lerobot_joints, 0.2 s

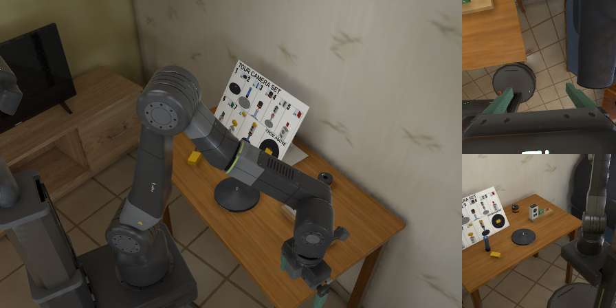R joints 41 25 92 0 63 -44, 345 -335 280, 0 0 -100, 5 -100 0, 110. Torso joints 440. Base. Camera -45 -709 1165, 35 65 -68, 88 -48 0
{"j1.pos": 40.9, "j2.pos": 24.9, "j3.pos": 92.0, "j4.pos": 0.0, "j5.pos": 63.3, "j6.pos": -43.9, "grip.pos": 100, "t1.pos": 439.6, "forward.pos": 0.0, "left.pos": 0.0, "turn_left.pos": 0.0}

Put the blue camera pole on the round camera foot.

{"j1.pos": 35.1, "j2.pos": 20.9, "j3.pos": 96.2, "j4.pos": 0.1, "j5.pos": 62.6, "j6.pos": -46.2, "grip.pos": 94, "t1.pos": 439.6, "forward.pos": 0.1, "left.pos": 0.0, "turn_left.pos": 0.0}
